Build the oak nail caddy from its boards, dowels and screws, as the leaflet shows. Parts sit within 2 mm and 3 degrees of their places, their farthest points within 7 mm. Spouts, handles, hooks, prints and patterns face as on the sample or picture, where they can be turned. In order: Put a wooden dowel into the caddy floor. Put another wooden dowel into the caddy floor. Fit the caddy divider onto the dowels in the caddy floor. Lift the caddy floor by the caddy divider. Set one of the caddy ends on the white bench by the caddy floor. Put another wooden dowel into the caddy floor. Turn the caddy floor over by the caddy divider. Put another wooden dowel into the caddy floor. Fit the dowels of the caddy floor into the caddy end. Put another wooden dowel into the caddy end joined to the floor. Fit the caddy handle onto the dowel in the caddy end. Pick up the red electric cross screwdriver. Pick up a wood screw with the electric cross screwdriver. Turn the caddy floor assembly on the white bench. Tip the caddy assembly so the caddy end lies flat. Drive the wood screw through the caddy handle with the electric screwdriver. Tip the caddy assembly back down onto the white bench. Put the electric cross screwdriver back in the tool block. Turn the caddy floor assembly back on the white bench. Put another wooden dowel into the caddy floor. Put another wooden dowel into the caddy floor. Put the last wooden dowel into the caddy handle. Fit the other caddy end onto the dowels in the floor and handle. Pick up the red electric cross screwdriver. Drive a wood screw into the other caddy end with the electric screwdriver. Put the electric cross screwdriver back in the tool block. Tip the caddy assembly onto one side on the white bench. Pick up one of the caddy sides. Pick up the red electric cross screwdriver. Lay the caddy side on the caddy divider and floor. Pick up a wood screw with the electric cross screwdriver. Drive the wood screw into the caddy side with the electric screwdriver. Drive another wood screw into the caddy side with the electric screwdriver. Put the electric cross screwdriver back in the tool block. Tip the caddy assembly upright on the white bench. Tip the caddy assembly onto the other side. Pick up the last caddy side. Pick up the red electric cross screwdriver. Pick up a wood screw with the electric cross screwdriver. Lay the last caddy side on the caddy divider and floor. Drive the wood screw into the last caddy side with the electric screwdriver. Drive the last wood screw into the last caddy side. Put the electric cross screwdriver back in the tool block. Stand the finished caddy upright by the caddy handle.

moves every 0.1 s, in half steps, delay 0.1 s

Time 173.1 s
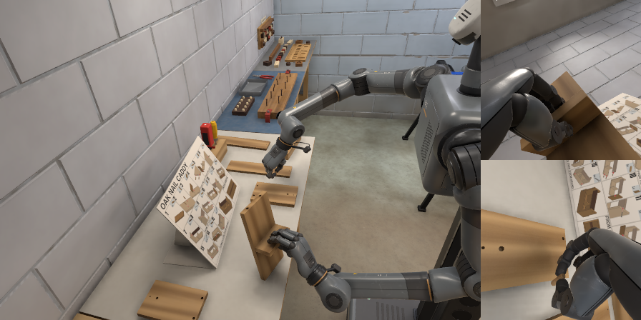C535 R517704510499594534419519444000t517535607i525554609m506545564r487542557e606627550 L513689413423517562507598482009t517468623i525441625m506443624r487444621e632680367

R473486408507482496500
R472472414499488496500
R477456421492494494500
R482442424486498494500
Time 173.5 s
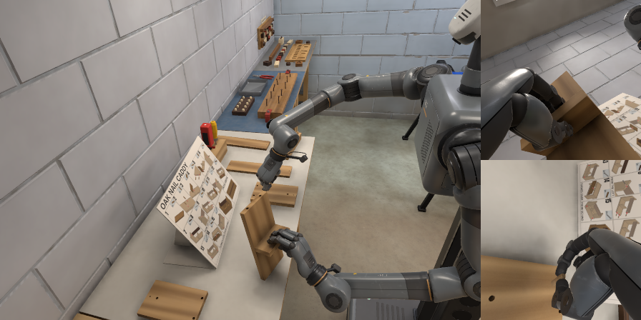C535 R511700491498593537427524436000t517535607i525554609m506545564r487542557e595627539 L513689413423517562507598482009t517468623i525441625m506443624r487444621e632680367

R481434429481502493500
R481430430479502494500
R482430432479502494500
R484432432479504492500
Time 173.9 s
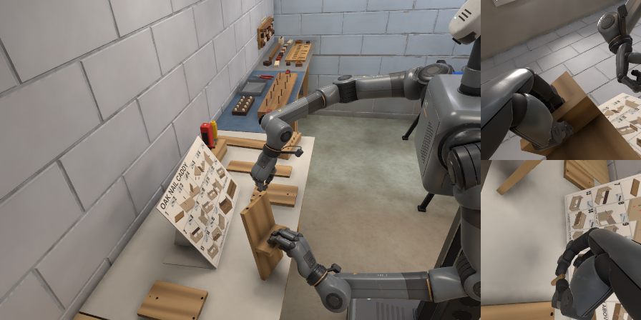C535 R507686474503597524428519433000t517535607i525554609m506545564r487542557e589625533 L513689413423517562507598482009t517468623i525441625m506443624r487444621e631680367

R483432430479504492500
R481430430479504492500
R481432430479504494500
R481432430479502494500
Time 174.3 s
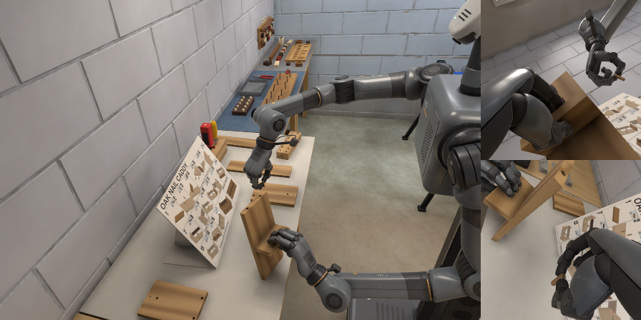C535 R503670458510599508427513433000t517535607i525554609m506545564r487542557e584622524 L513689413423517562507598482009t517468623i525441625m506443624r487444621e631680367

R483432430481502493500
R484432432481504493500
R484436434479504494500
R486444438481502493500
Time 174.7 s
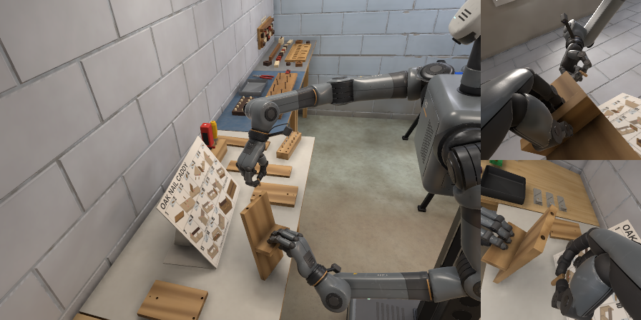C535 R500655442516599493426507433000t517535607i525554609m506545564r487542557e579618513 L513689413423517562507598482009t517468623i525441625m506443624r487444621e631680367

R491468448486502494500
R495490464489502497500
R500512479
R505524490
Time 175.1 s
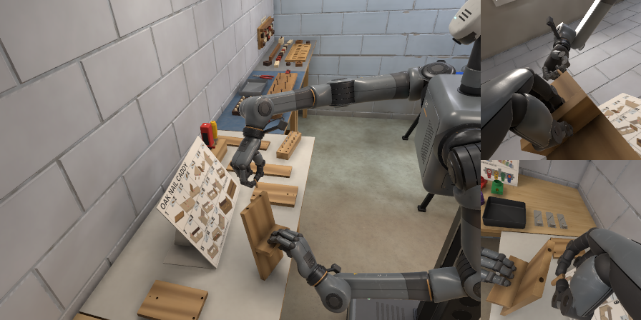C535 R499649432519597484426503433000t517535607i525554609m506545564r487542557e577616507 L513689413423517562507598482009t517468623i525441625m506443624r487444621e631680367

R505522496
R502514499
R502506499
hold
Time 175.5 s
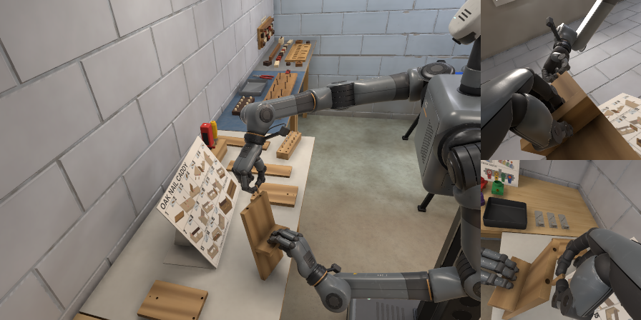C535 R499654431519597483426503433000t517535607i525554609m506545564r487542557e577619506 L513689413423517562507598482009t517468623i525441625m506443624r487444621e631680367

hold
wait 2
R500500500498500501500
R501500498497500503500
R503500497495500506500
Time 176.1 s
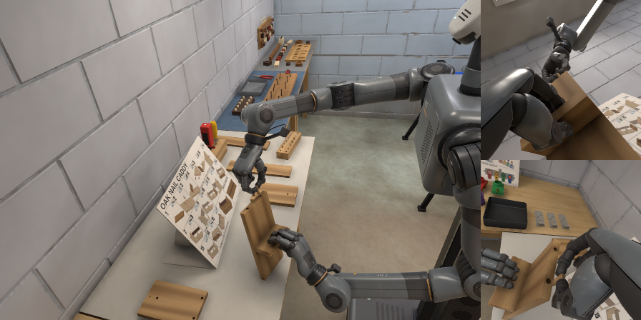C535 R499654431519597483426502433000t517535607i525554609m506545564r487542557e578619507 L513689413423517562507598482009t517468623i525441625m506443624r487444621e631680367

R505498496494500508500
R505500496494500508500
R503504497495500506500
R503508497
